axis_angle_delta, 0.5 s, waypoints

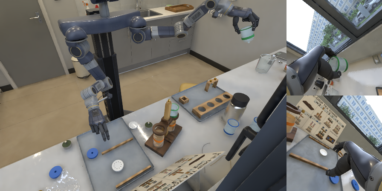R 542 -276 121, 42 -5 -91, 90 -11 42, 78, tips 15 0 125, 24 93 125, 7 93 125, -9 40 66, -21 39 59. L 628 567 522, 35 42 -84, -83 -27 -49, 52, tips 15 -11 124, 24 -78 126, 7 -78 125, -10 -42 56, -22 -42 51. Base. Camera 1078 -365 800, -65 40 -64, 53 85 -1

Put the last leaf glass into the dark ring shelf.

right position: 0.0 0.0 -0.1; rotation: 0.73 0.68 0.07 0.1; gripper: 7.8; thumb: 0.0 0.0 0.0; index: 0.0 0.0 0.0; middle: 0.0 0.0 0.0; ring: 0.0 0.0 0.0; little: 0.0 0.0 0.0
left position: 3.3 -17.7 1.5; rotation: 0.05 -0.11 -0.99 8.5; gripper: 3.7; thumb: 0.2 -2.3 -0.3; index: -0.1 1.2 -0.2; middle: 0.0 1.1 -0.2; ring: 0.0 0.0 0.1; little: 0.1 0.1 0.1
base: 0.0 0.0 0.0
